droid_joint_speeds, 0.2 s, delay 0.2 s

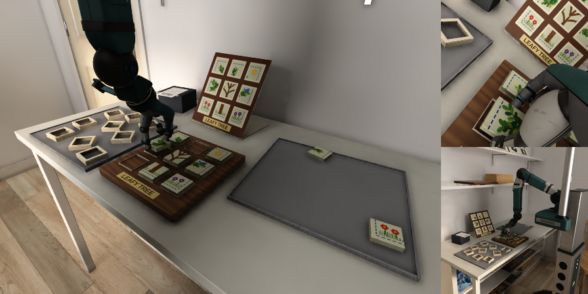R joints -14 56 126 -35 12, 474 126 55, -8 11 -99, 99 8 -7, 30, tips 15 15 124, 15 76 126, 7 43 67. Torso joints 782. Camera 172 -353 351, 66 57 -50, 66 -75 2

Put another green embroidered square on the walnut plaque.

[-0.01, 0.05, -0.04, -0.01, 0.01, 0.84, 0.000, 0.000, 0.000, 0.000, 0.000, 0.000, 0.000, 0.000, 0.000, 0.000]
